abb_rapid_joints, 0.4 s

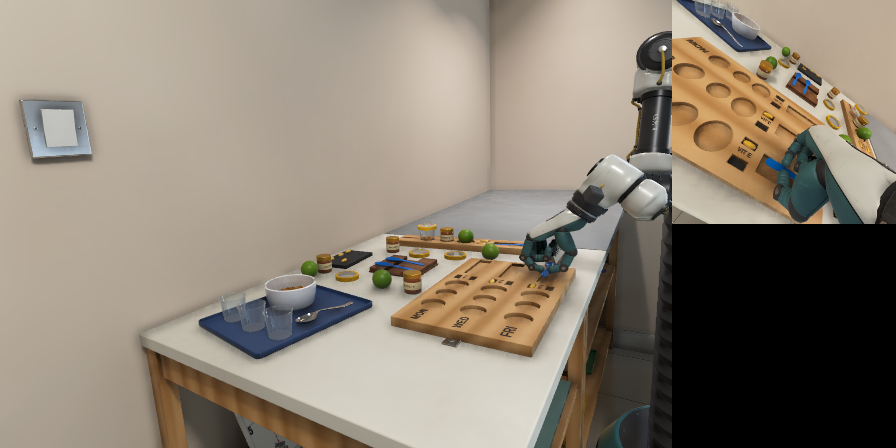R joints 14 2 88 -35 -95 86, 447 -350 24, 9 0 -100, 0 -100 0, 0, tips 17 36 106, 19 56 107, 7 44 69, -9 41 61, -21 40 56. Torso joints 392. Base. Camera 1351 -178 316, -78 -60 -18, -60 80 -7
MoveAbsJ [14.1,1.9,88.3,-35.5,-95.2,85.8], vmax, fine, tool0;
g_MoveTo 0.0;
Set_thumb [17.3,35.7,106.2];
Set_index [18.7,55.6,107.3];
Set_middle [6.7,44.2,68.6];
Set_ring [-9.5,40.9,61.0];
Set_little [-21.3,39.6,55.7];
Set_torso [392.2];
Set_base [0.0,0.0,0.0];

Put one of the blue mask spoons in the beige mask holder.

MoveAbsJ [13.9,1.7,86.3,-35.6,-93.4,87.0], vmax, fine, tool0;
Set_thumb [17.9,36.9,105.5];
Set_index [18.5,54.6,107.0];
Set_ring [-9.5,41.1,60.8];
Set_little [-21.5,39.5,56.4];
Set_base [0.1,-0.1,0.0];
